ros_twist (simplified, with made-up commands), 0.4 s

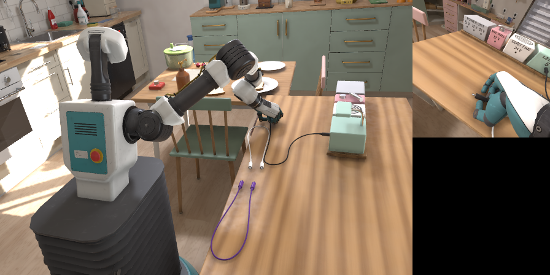R 559 -485 791, 33 7 -94, 19 -98 0, 10, tips 18 29 107, 18 65 107, 7 43 74, -10 40 66, -22 39 59. Base. Camera -792 -694 1468, 82 31 -47, 30 -95 -10

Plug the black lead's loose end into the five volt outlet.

twist: {linear: {x: 0.000, y: -0.001, z: -0.008}, angular: {x: 0.00, y: 0.00, z: 0.00}}
gripper: {position: 0.005}
thumb: {thumb_x: 0.000, thumb_y: 0.013, thumb_z: -0.001}
index: {index_x: 0.002, index_y: -0.013, index_z: 0.000}
middle: {middle_x: 0.000, middle_y: 0.000, middle_z: 0.000}
ring: {ring_x: 0.000, ring_y: 0.000, ring_z: 0.000}
little: {little_x: 0.000, little_y: 0.000, little_z: 0.000}
cmd_vel: {linear: {x: 0.000, y: 0.000}, angular: {z: 0.000}}
